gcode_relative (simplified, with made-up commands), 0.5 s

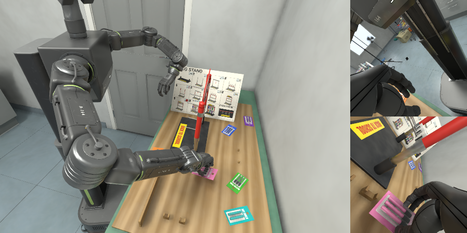R 535 -311 87, 32 -9 -94, 58 81 12, 32, tips 13 17 104, 20 61 105, 5 61 105, -8 35 47, -18 35 43. L 381 112 212, -6 -6 -100, 73 68 -9, 21, tips 12 -23 105, 20 -57 106, 5 -57 105, -8 -34 55, -18 -33 50. Base. Camera 348 -750 706, 9 79 -60, 100 -9 4

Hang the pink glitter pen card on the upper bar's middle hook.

T1 G91 G1 X-48.6 Y44.0 Z27.6 A-5.5 B-16.8 C3.4 S17.4
T2 G91 G1 X0.0 Y0.0 Z0.0 A0.0 B0.0 C0.0 S21.2
